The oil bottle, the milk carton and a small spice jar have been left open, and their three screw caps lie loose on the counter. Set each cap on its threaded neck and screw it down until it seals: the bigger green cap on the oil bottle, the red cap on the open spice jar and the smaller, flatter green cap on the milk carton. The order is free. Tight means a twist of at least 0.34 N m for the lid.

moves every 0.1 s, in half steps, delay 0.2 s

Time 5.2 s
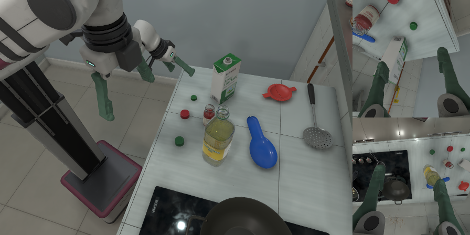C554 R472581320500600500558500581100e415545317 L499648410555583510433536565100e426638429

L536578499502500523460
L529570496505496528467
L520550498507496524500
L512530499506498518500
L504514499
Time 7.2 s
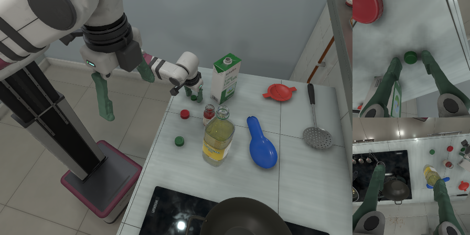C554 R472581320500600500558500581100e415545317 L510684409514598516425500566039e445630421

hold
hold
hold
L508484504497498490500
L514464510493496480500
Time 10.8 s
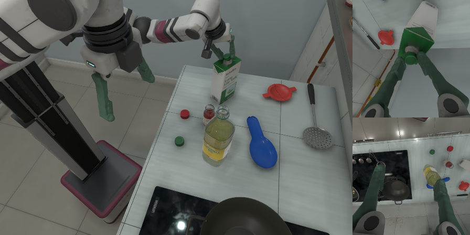C554 R472582319500600500558500581100e415545317 L538632410542589518411536529026e465611423

L509502499500500510500
L509502499501500519500
L506502498501500526500
L503502498501500529500
L502502499501500529500
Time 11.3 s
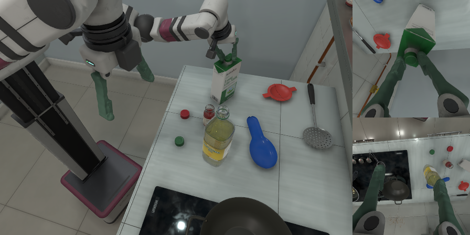C554 R472581320500600500558500581100e415545317 L540634410531593518408526528026e468607419

L501504502503500528500
L500506500502500523500
L497506500502500513500
L496506498501500504500
hold
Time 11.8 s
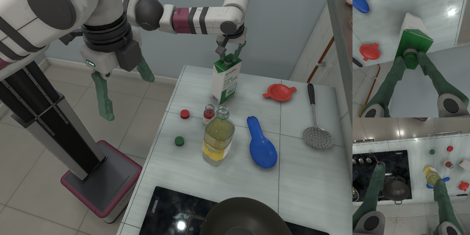C554 R472581320500600500558500581100e415545317 L541635410507598520404501528026e476587405

hold
hold
hold
L497510500501522504500
L497512500501546504500
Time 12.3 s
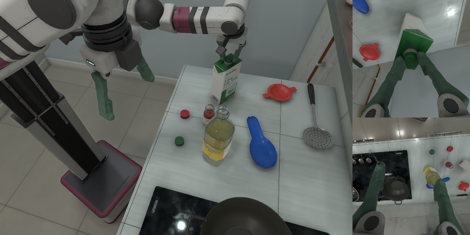C554 R472581320500600500558500581100e415545317 L540635410507598520404502528026e476587405

L498512501500564503500
L498512501500576503500
L498512501500582503500
L499514498501584502500
L499512498502584503500
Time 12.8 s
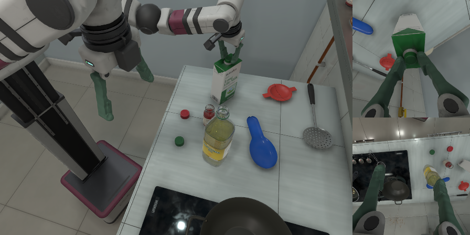C554 R472581320500600500558500581100e415545317 L541635410517598512438502578026e473597415

L499514498502584503500
L499514498501584502500
L498514497501584502500
L498514497503584500500
L499514498503584500500
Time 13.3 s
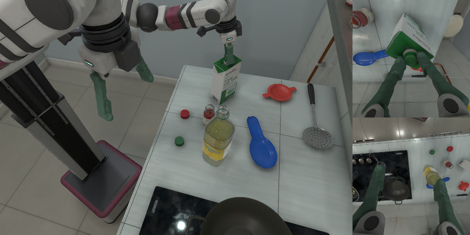C554 R472581320500600500558500581100e415545317 L541635409521598498504501600026e472599422

L499514498501582502500
L499512498501580502500
L496512498502578499500
L496510498502576499500
L497510500502574499500
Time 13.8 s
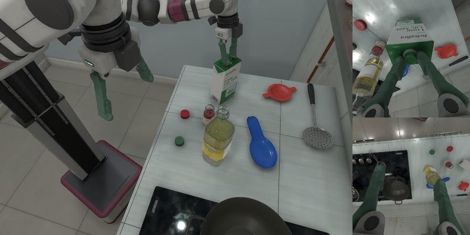C554 R472581320500600500558500581100e415545317 L540635409513598483577500563026e473595426

L497508500500570500500
L497508500500560500500
L499506498502546499517
R500500500 L500504500502526499500
L500500500500510500500
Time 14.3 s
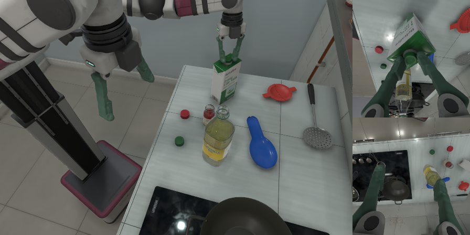C554 R472581320500600500558500581100e415545317 L540635408502598480600500510026e477585418

hold
L501498502
hold
L498498501
hold
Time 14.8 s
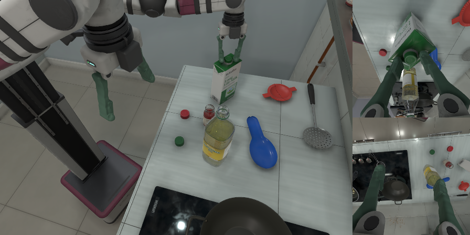C554 R472582320500600500558500581100e415546317 L540635408501598480600500505043e478583417

hold
hold
hold
hold
L498500501
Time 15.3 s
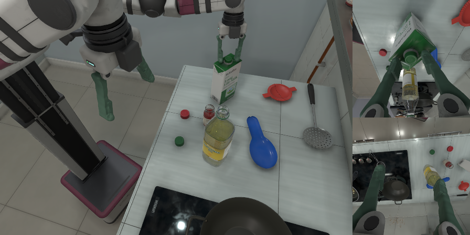C554 R472581320500600500558500581100e415546317 L540635409501598480600500505043e477584418

hold
L498500501
hold
hold
L500498500500476500500
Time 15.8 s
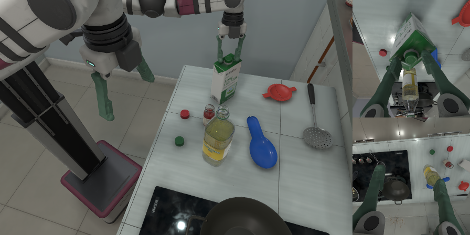C554 R472581320500600500558500581100e415546317 L540635409501598480600500505043e477584418

L501496502500452500500
L501498502500436500500
L501498502500426500500
L500500500500420500500
L500500500500418500500
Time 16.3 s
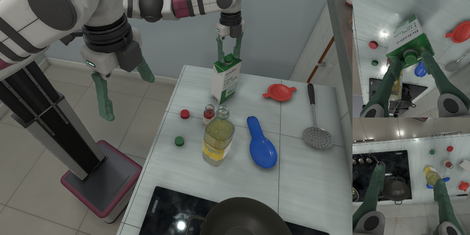C554 R472581320500600500558500581100e415546317 L540635409509598482591500542043e475591424

L500500500500414500500
L501500502500408500500
L502500503500406500500
L501500502500408500500
L500502503500408500500
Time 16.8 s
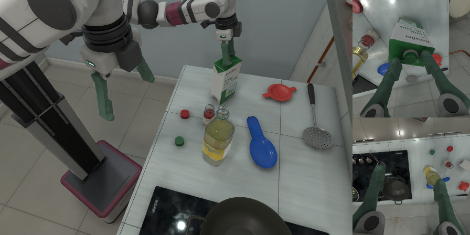C554 R472581320500600500558500581100e415546317 L540634410520598494531500595043e472599426

L498504501500410500500
L498500501500424500500
L498500501500444500460
L498500501502470499460
L498500501500490500460
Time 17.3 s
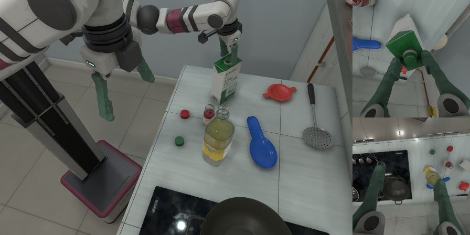C554 R472582319500600500558500581100e415546317 L540635410519598509454500589043e472599418

hold
L500500500500500500460
hold
hold
hold
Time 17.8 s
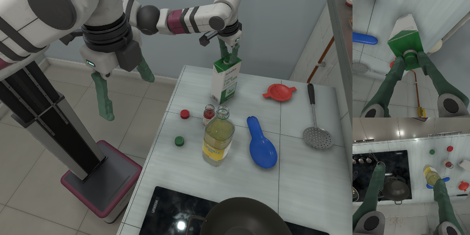C554 R472581320500600500558500581100e415546317 L540635410518598511446500584026e473598416

hold
hold
hold
hold
L500506500500522500500
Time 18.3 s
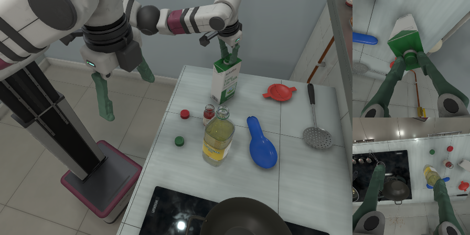C554 R472581320500600500558500581100e415546317 L540635410518598511446500584025e473598416

L500510500500546500500
L500512500500564500500
L500512500498576501500
L502514499498580501500
L500514497498582501500
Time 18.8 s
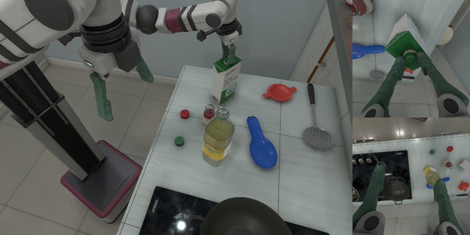C554 R472581319500600500558500581100e415546317 L540635410521598504481500598025e472599420

L500514497501582502500
L500514497500582503500
L499514498498580501500
L498514497498580501500
L498514497500576503500
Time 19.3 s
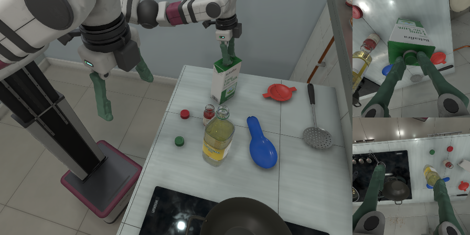C554 R472581319500600500558500581100e415546317 L540635409518598488560499580025e472597426

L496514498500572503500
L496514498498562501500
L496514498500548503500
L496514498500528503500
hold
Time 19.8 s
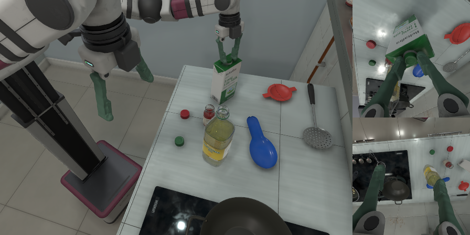C554 R472581319500600500558500581100e415546317 L540635409509598481594499535025e474592424

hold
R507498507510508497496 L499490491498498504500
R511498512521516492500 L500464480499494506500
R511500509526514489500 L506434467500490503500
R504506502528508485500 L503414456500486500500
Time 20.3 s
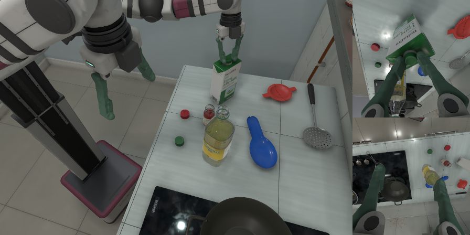C554 R474581321503600507563492577100e415547315 L540633407505598480596501529025e476589421

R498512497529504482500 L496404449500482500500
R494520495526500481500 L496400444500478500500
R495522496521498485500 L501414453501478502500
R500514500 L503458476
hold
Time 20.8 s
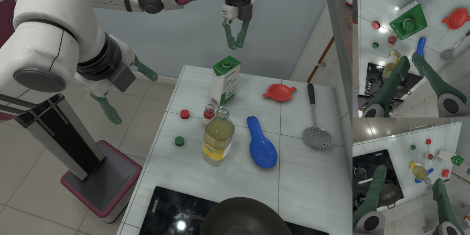C554 R474584321518594529562467571096e414562305 L541610395509598481590501544003e478579413

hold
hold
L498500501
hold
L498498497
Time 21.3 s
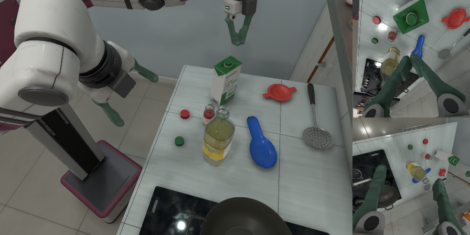C554 R474585322519593531562464570096e413566304 L541607394508598481588502547000e479574410

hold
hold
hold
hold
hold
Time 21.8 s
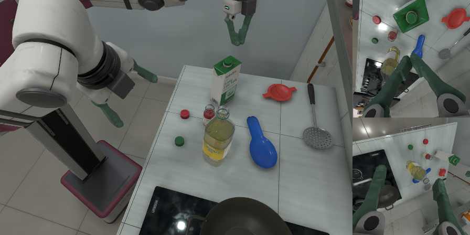C554 R474585321519593532562464570096e413566303 L541607393508598482588502547000e479574410

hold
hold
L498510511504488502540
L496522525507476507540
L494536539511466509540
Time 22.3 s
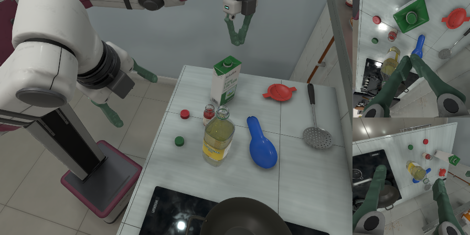C554 R474585321519593532562464570096e413566303 L541607394508598482588502548000e479574410

L494548546511460509540
L493556542512462506540
L494558533511468505533
L497550520507480503500
L497536507504492502500
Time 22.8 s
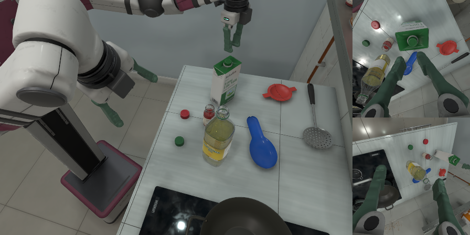C554 R474585321519593531562464570096e413566303 L540620404505600494567501574029e478581413

L498520501
L498504501500500500500
hold
hold
hold
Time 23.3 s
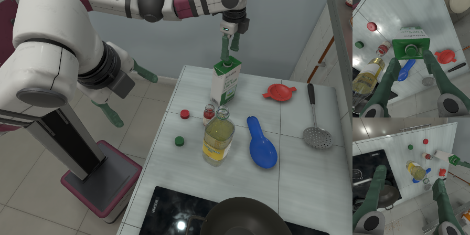C554 R474585321519593532562464570096e413566303 L539626406504600497562500578049e477585413

hold
L500512500
L501526502
L501534502
L498536501500500500460
L498530501500500500460
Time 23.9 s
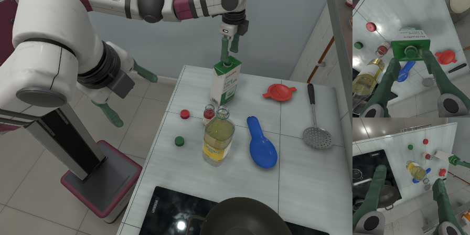C554 R474585321519593532562464570096e413566303 L539629406504600497563500578049e477586413

L500518500500500500460
L500508500
L499502498500500500460
L499500498500500500463
hold
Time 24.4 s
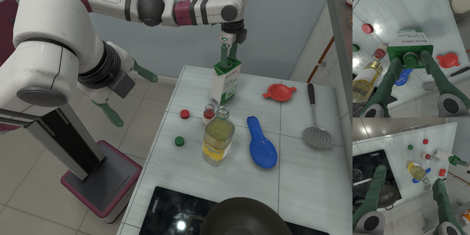C554 R474585321519593531562464570096e413566303 L539636407504600497562500578033e476588413

hold
hold
hold
L501508502499502498500
L501516502500506497500
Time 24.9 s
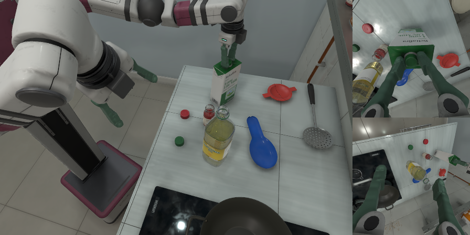C554 R474585321519593532562464570096e413566303 L539636406504600497563500578025e476588413

L501522502500514500500
L503528500501520502500
L503530500501520502500
L503530500501520502500
L502530503501516502500
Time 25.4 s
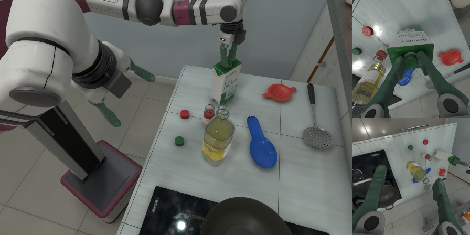C554 R473585321519593532561464570096e413566303 L539636406505600496570499571025e476587412

L501530504501512502500
hold
L501530504501506504500
hold
hold
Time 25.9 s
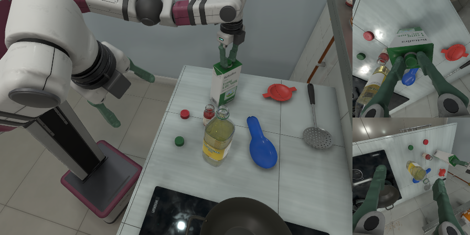C554 R473585321519593532561464570096e413566303 L539636406505600495577499564024e476587412

L502516506502502503518
L502504506
L501500504
L501500504
hold
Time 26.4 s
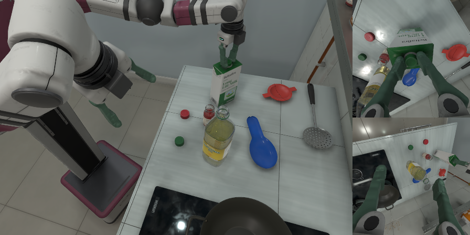C554 R474585321519593532561464570096e413566303 L539636406504600496577500564024e476587412

hold
L498504501500500500500
hold
hold
hold
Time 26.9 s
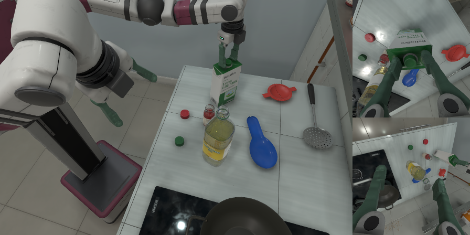C554 R474585321519593531561464570096e413566303 L539636407503600496577500564042e476588413

hold
hold
hold
hold
L500500497
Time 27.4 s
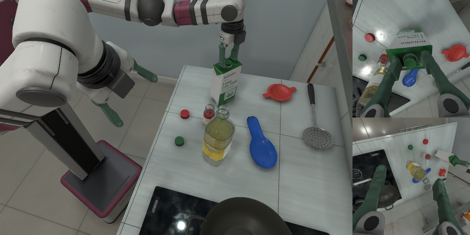C554 R474585321519593532562464570096e413566303 L539636407503600496577500564042e476588413

hold
hold
hold
L502498499491508494500
L503496498483516487500
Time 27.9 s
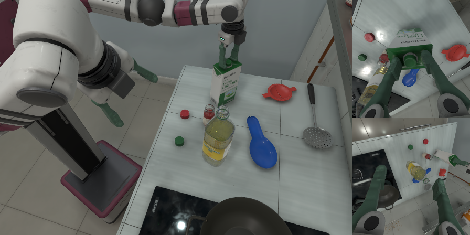C554 R474585321519593531562464570096e413566303 L539636406503600496577500564042e476588413

L502496499476522483500
L500494500469528480500
L499494498464530481500
L498496497463530482500
R499500498 L498498497462532485500
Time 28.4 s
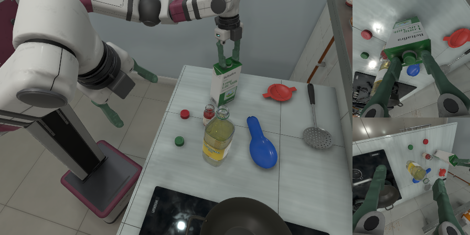C554 R474585321519593532562464570096e413566304 L540635405514596474588500548042e472597431

L499498498463532487500
L501498502467524489500
L501500502474518491460
L500500500485510496460
L500498500496502501460
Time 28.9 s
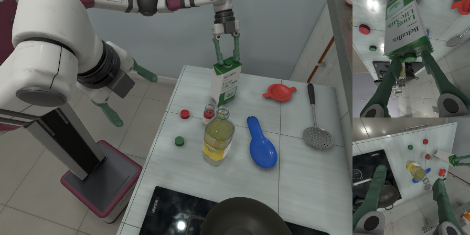C554 R474585321519593532562464570096e413566303 L540634405514582444597500524042e470595441

hold
L497500500500500500460
hold
hold
hold
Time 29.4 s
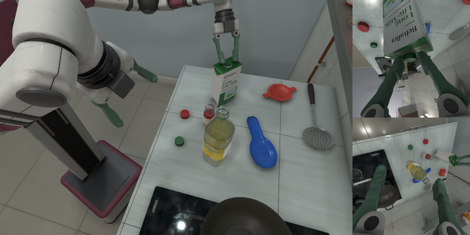C554 R474585321519593532562464570096e413566303 L539634405512577438598500520027e470594441

hold
hold
hold
hold
hold
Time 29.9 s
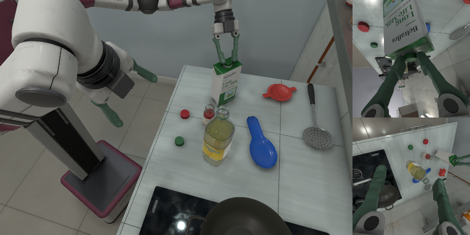C554 R474585321519593531562464570096e413566303 L539634405512577438598500520025e470594442

hold
L501500504
hold
hold
hold
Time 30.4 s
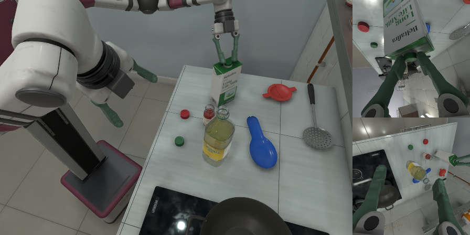C554 R474585321519593532562464570096e413566303 L539634405512577438598500520025e470594442

L501496502
L500492503
L498486501
L496480501
L492478499
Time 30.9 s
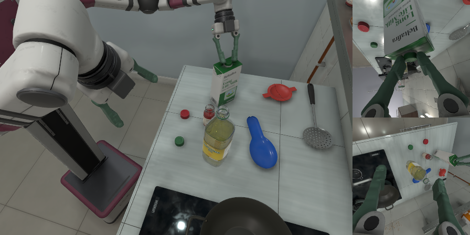C554 R474586321518593532562464570096e413566304 L540634406512578438598501520025e470594442

L489480498
L490480500
hold
hold
hold
